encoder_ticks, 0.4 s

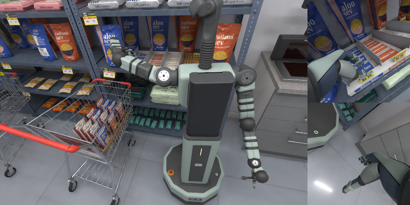R joints -16 13 8 44 16 84 27, -214 -354 482, -19 -13 -97, 94 -30 -15, 81, tips 13 -10 103, 18 89 104, 3 90 105, -11 90 102. L joints 136 70 43 61 55 -50 -85, 504 475 1006, -4 -48 -88, -98 20 -6, 14, tips 12 -26 105, 20 -53 106, 5 -53 106, -9 -34 56. Torso joints 673. Base. Camera -725 169 1631, 74 11 -67, 8 -99 -8
1866,2190,2143,2551,2226,3009,2359,81,13,-10,103,18,89,104,3,90,105,-11,90,102,3597,2839,2538,2747,2673,1477,1085,14,12,-26,105,20,-53,106,5,-53,106,-9,-34,56,673,0,0,2048

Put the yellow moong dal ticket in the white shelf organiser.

1866,2190,2143,2550,2227,3008,2359,81,13,-10,103,18,89,104,3,90,105,-11,90,102,3607,2841,2541,2753,2679,1490,1097,14,12,-26,105,20,-52,106,5,-53,106,-9,-34,55,673,0,0,2048
